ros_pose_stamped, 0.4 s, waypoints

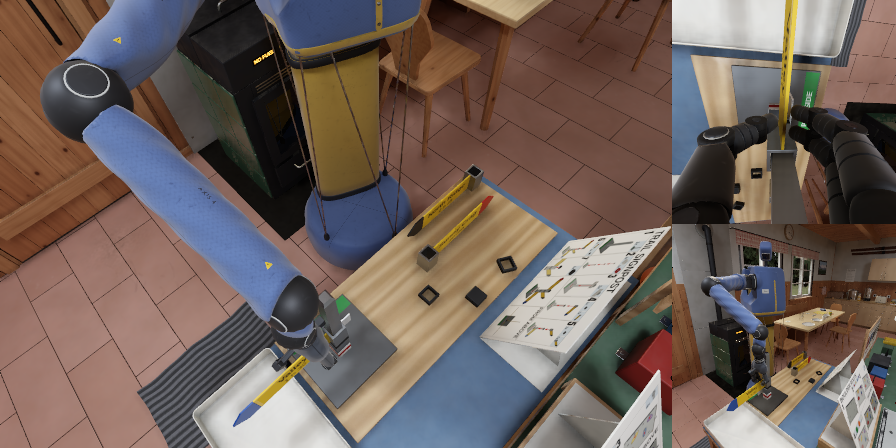R 836 -347 953, -14 5 -99, -90 -43 11, 15, tips 0 -19 176, 15 18 178, -15 18 178. Base. Camera 1137 -293 1922, -52 8 -85, 30 95 -10
pose: {position: {x: 0.8363, y: -0.3471, z: 0.9534}, orientation: {x: 0.841, y: -0.535, z: -0.075, w: 0.017}}
gripper: {position: 0.0147}
thumb: {thumb_x: 0.0000, thumb_y: -0.0195, thumb_z: 0.1762}
index: {index_x: 0.0152, index_y: 0.0178, index_z: 0.1782}
middle: {middle_x: -0.0152, middle_y: 0.0177, middle_z: 0.1778}
base: {forward: 0.0000, left: 0.0000, turn_left: 0.000}

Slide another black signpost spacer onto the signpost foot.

pose: {position: {x: 0.8427, y: -0.3528, z: 0.9821}, orientation: {x: 0.841, y: -0.535, z: -0.075, w: 0.017}}
gripper: {position: 0.0215}
thumb: {thumb_x: 0.0000, thumb_y: -0.0237, thumb_z: 0.1772}
index: {index_x: 0.0152, index_y: 0.0221, index_z: 0.1782}
middle: {middle_x: -0.0152, middle_y: 0.0221, middle_z: 0.1783}
